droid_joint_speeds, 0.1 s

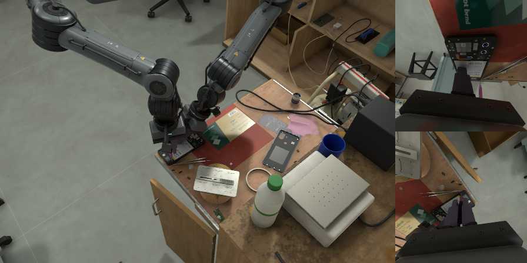R joints 89 -2 -111 59 -71 10 -23, 555 10 833, 1 0 -100, -6 -100 0, 11. L joints 75 36 -105 93 -37 4 58, 490 49 775, 5 -56 -83, 100 9 0, 0. Torso joints 374. Camera 1135 -69 1696, -57 17 -80, 29 96 -1

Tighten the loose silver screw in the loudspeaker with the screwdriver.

[0.06, 0.02, -0.08, 0.09, 0.06, 0.06, 2.05, 1.00, 0.01, 0.01, 0.01, 0.02, -0.01, 0.00, 0.01, 0.97, -0.009]
